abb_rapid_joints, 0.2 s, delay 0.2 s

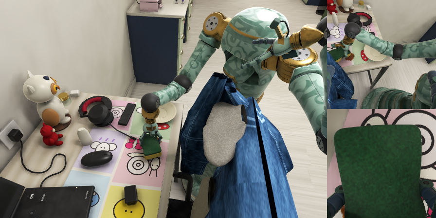R joints 40 2 -22 84 26 -93 47, 483 -22 41, 24 31 -92, 92 -37 12, 46, tips 0 -28 97, 0 29 97. L joints 75 54 -3 130 -57 93 -64, 257 131 423, 25 -79 -57, -89 -42 20, 83, tips 0 50 96, 0 -49 97. Torso joints 324. Camera 709 401 702, -40 -59 -70, -82 57 -1
T_ROB_R: MoveAbsJ [39.7,1.9,-22.2,83.8,25.5,-93.3,47.1], vmax, fine, tool0;
T_ROB_R: g_MoveTo 45.7;
T_ROB_R: Set_thumb [0.0,-27.9,96.7];
T_ROB_R: Set_index [0.0,28.7,97.0];
T_ROB_L: MoveAbsJ [75.3,54.2,-3.4,130.4,-56.6,92.9,-63.8], vmax, fine, tool0;
T_ROB_L: g_MoveTo 83.2;
T_ROB_L: Set_thumb [0.0,49.6,96.4];
T_ROB_L: Set_index [0.0,-49.3,96.7];
Set_torso [323.6];

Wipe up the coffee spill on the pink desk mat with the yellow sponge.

T_ROB_R: MoveAbsJ [39.4,1.9,-22.3,83.2,25.4,-92.6,46.8], vmax, fine, tool0;
T_ROB_R: g_MoveTo 30.7;
T_ROB_R: Set_thumb [0.0,-23.7,96.7];
T_ROB_R: Set_index [0.0,21.4,96.9];
